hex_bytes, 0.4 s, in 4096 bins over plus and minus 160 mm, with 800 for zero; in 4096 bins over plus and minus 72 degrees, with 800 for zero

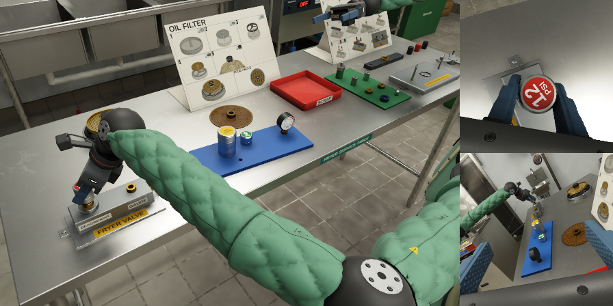R 339 377 1189, -79 7 -61, -56 31 77, 110. L -327 555 545, -59 81 0, 0 0 100, 38. Base. Camera 657, 0 63 78, 100 -1 0

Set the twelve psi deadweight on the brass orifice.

8008008008008008000007C77FD847800800800BFC800800800
